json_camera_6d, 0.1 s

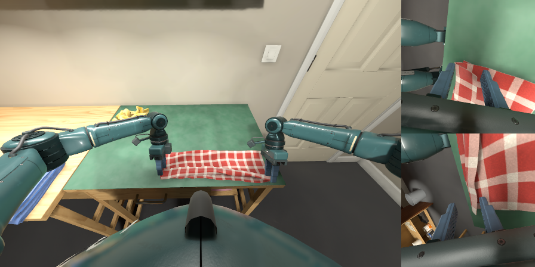R 282 172 547, 1 98 22, 0 -22 98, 37. L -164 149 574, -1 94 33, 1 -33 95, 43. Base. Head 0 45. Camera 1320, 0 -71 -71
{"right": {"position": [0.282, 0.172, 0.547], "rotation": [-1.000, 0.005, 0.004, 0.003, -0.217, 0.976], "gripper": 0.037}, "left": {"position": [-0.164, 0.149, 0.574], "rotation": [-1.000, -0.009, 0.003, 0.005, -0.327, 0.945], "gripper": 0.043}, "base": [0.000, 0.000, 0.000], "head": [0.001, 0.787]}

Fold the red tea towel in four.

{"right": {"position": [0.282, 0.173, 0.547], "rotation": [-1.000, 0.005, 0.004, 0.003, -0.209, 0.978], "gripper": 0.037}, "left": {"position": [-0.164, 0.149, 0.572], "rotation": [-1.000, -0.009, 0.003, 0.005, -0.277, 0.961], "gripper": 0.043}, "base": [0.000, 0.000, 0.000], "head": [0.002, 0.786]}
